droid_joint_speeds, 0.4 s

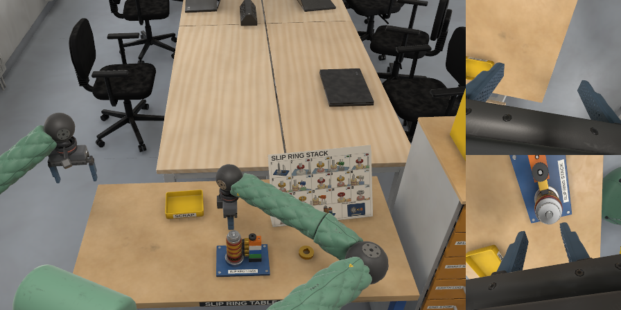R joints 80 59 -79 111 -94 94 144, 729 -321 220, 0 0 -100, -100 4 0, 49. L joints 86 40 -62 102 92 -116 62, 763 180 434, 0 0 -100, 0 100 0, 110. Torso joints 695. Base. Camera -397 -306 1490, 76 -2 -65, -5 -100 -3

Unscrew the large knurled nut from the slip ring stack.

[-0.15, 0.05, -0.05, 0.04, -0.13, -0.14, -0.01, 0.56, 0.00, 0.00, 0.00, 0.00, 0.00, 0.00, -0.01, 0.00, 0.001, 0.000, 0.000, 0.000]
